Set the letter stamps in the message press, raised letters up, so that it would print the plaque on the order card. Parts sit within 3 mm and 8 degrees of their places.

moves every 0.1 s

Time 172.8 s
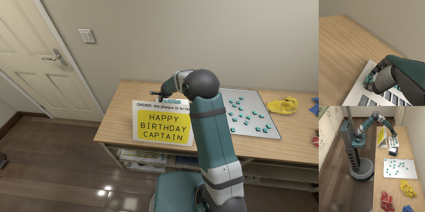C550 R499675401479596480508522597009t515529624i516564625m506544563e529560320

R500502500
R498501502
R498501501501500501500
R499501500503500501500
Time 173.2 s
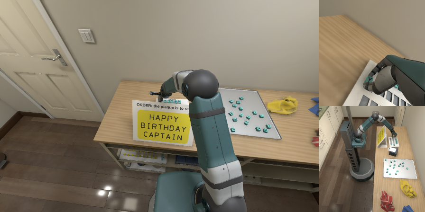C550 R499676402479596481508521597010t515529624i516563625m506544563e528561320

R500501499504500501500
R500501499505500502500
R500502499505500502500
R500502499505500501500
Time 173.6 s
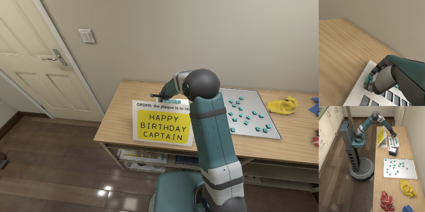C550 R499676402477596487508515599010t515529624i516563625m506544563e529560319

R501502499503500501500
R501501499502500501500t501508498i501494498
Rt500503499i500498499
Rt500499500i500501500
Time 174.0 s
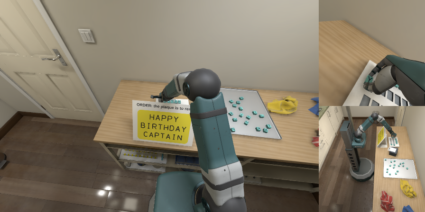C550 R499677401476597490508512599010t515529624i516564625m506544563e529559319

R500501500500500500500t500497500i500503500
Rt500497500i500503500
hold
Ri500503501
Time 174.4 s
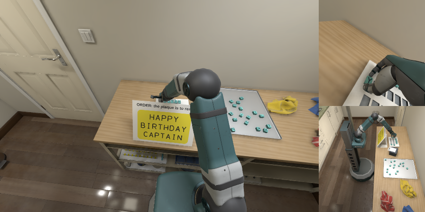C550 R499677401476597490508512599014t515525624i516565625m506544563e529559319

Rt500499500i500503501
Ri500504501
hold
Ri499504501
Ri499504501
Ri499505501
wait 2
R500496500
R500488500i500505500
R500474500i500501500m500499502
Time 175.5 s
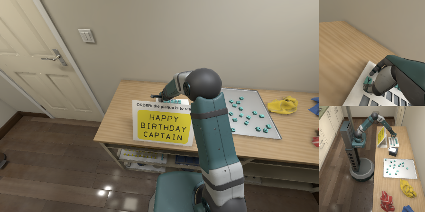C550 R499674401476597490508512599017t515525624i515570626m506544563e529558318

R502464500t500497500i500501500m500499506
R510466497500500499500
R522474493500500498500m500500506
R541481488500501496500m500500506
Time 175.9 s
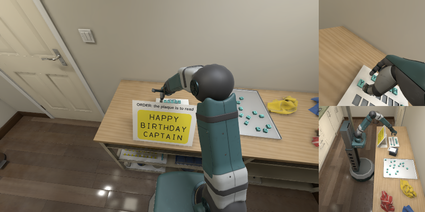C550 R503662400478597490508512599020t515522624i515571625m506543569e533550311

R558485483501502495500
R568488480501503494500m500500502
R572489479500503493500m500500501
R574490479499503493500
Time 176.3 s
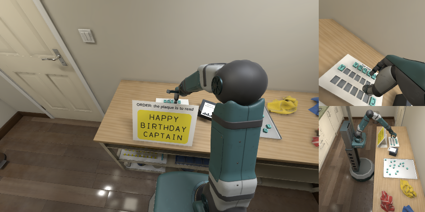C550 R529656392485599493513509599020t515522624i515571625m507543573e542543302

R575491478499504493500
R575493478499505493500
R576494479499505493500
R576496479498505493500
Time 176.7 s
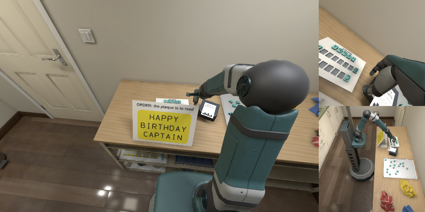C550 R559653384494600493520509598020t515522624i515571625m507543574e551538294

R577498478497505493500
R577499478497506493500
R577501478497506493500
R578503478497506493500
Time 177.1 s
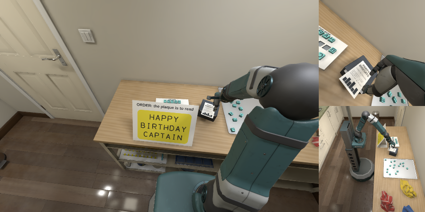C550 R589652375502599489529510595020t515522624i515571625m507543574e559538291

R578504477497505493500
R578505477496505494500
R577507477496504494500
R577508478496504494500
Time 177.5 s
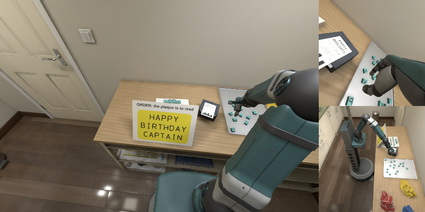C550 R619654367509598484536512592020t515522624i515571625m507543574e570541292

R577510477496503494500
R577512477495503495500
R575513477495502495500
R571514478496501495500
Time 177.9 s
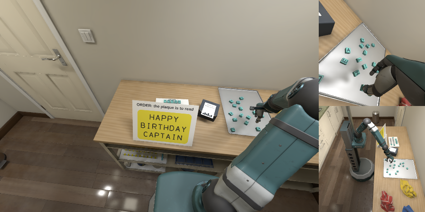C550 R649658358514596477541516590020t515522624i515571625m507543574e584548294

R564515480496501495500
R546518486
R528521491498500498500
R513525495
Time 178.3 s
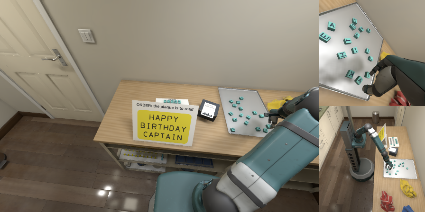C550 R668665352518595473542518589020t515522624i515571625m507543574e595557295

R504526498
R501520500
R500511500
hold
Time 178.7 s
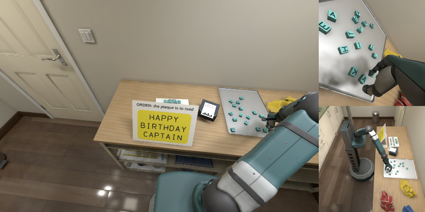C550 R670674352518594472542518589020t515522624i515571625m507543574e598561297

R500501500
hold
hold
R500503500499500501500
R500507500498500503500
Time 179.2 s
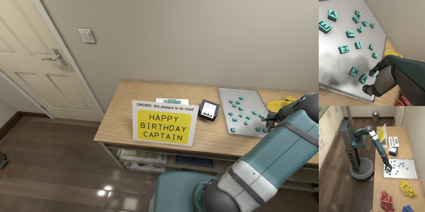C550 R670674352518594472542518589020t515522624i515571625m507543574e598562298

R501511500
R500512500t501505500i500495500
R500510500
R500507500i500495500
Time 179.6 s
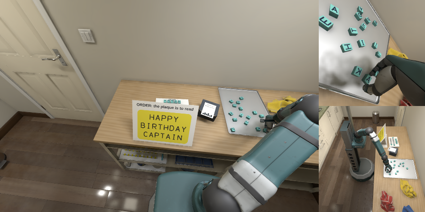C550 R670679352516594471542520588015t515525624i515568626m507543574e600564299

Rt500504500i500494500
R501502501t500504500
Rt500504500
R500499501t500503499i500496499
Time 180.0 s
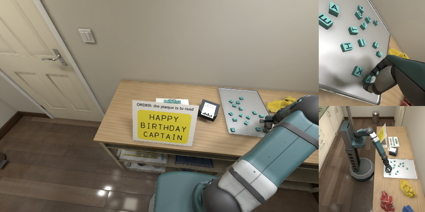C550 R670680352516594471542520588011t515527625i515564626m507543574e601565299

R500495501t501507498i501493498m500501498
R500490500t501510497i502490497m500500497
R499482499m500500497
R495478498500501501500t500511498i501489497m500500497
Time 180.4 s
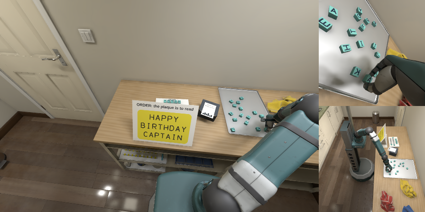C550 R670676352516594471542520588010t515529624i516564626m507543571e599563298

R483483495501502502500m500500497
R468493490502503503500t501511498m500500497
R450499487503504504500
R436501485503505505500m500500497
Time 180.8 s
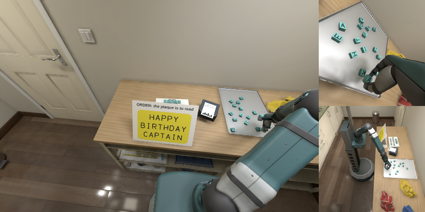C550 R657672348512595472545520587009t515529624i515564626m507544568e592554295

R429501487504505505500
R427502490504504506500
R426502495503502506500t501510497m500500497
R425503500503501507500
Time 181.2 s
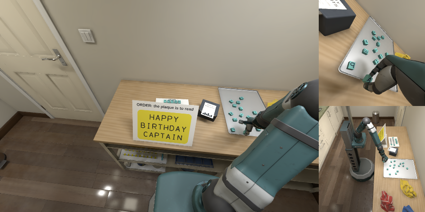C550 R628672344504597477548518586009t515529624i515564626m507544565e579544291

R425503505502499507500
R425503508502497507500m500501499
R426502513502495506500
R429502516502495506500
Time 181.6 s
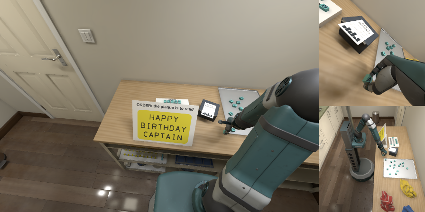C550 R598673346496598481544519588010t515529624i515564626m507544563e567540291

R442504516501495505500
R459506513501496504500
R476511509
R489515505
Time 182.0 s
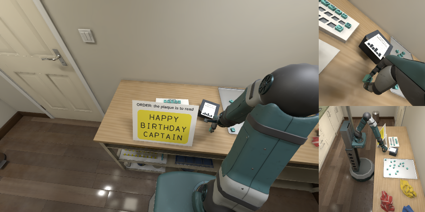C550 R581676350492598482538520591010t515529624i515564626m507545563e562540295

R495514503
R498509501t501508498i502491497
R499504500t500503499i500497499
Rt500499500i500501500
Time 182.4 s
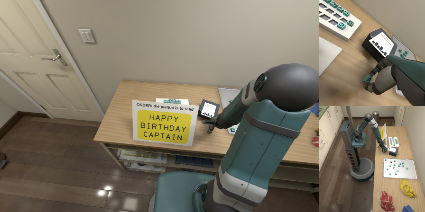C550 R580680351492598482538520591010t515529624i515564625m507545563e563543299

Rt500497500i500503500
Rt500495500i500505500
Rt500495500i500506500m500501503
Rt500498500i500504500m500500506
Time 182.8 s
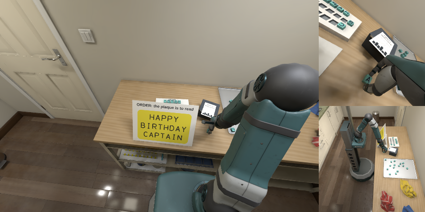C550 R580680351492598482538520591017t515524624i515569626m507545563e563543299

Ri500501500m499500507
Rm499500506
Rm500499505
Rm500499504
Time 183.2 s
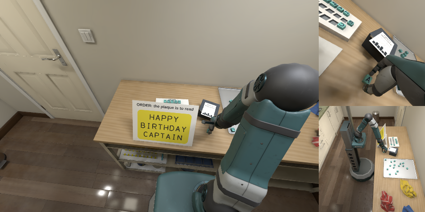C550 R580680351492598482538520591018t515524624i515571626m506544571e563543299

hold
hold
R500496500t500498500i500501500m500500501
R500491500
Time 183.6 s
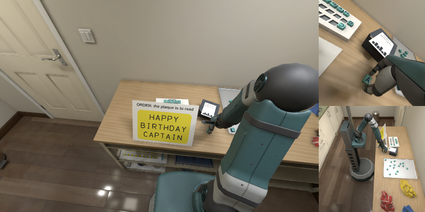C550 R579679351492598482538520591019t515523624i515571626m506543574e563542298

R500484500
R500481500
R500486500501500500500
R499493499503500499500
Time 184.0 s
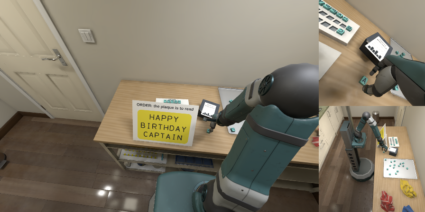C550 R580673351492598483538519591020t515522624i515571626m506543574e560539293

R499499500505500498500
R498502499506501498500
R498505499505501499500
R499507499
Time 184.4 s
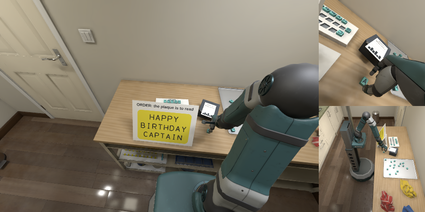C550 R579674351494599490539511591020t515522624i515571626m506543574e560539293

R500513500501500500500
R500516500t500505500i500494500
R500514500
R500508500t500505500i500494500
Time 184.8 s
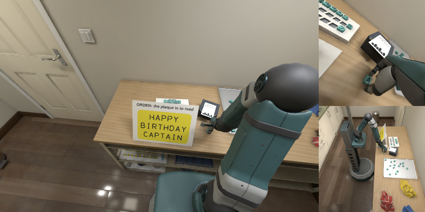C550 R579680351494599491539511591014t515526624i515567626m506543574e562542298

R500504500t500504500i500495500
Rt500504500
Rt500499500
R500499500t501503499i501495498m500500499
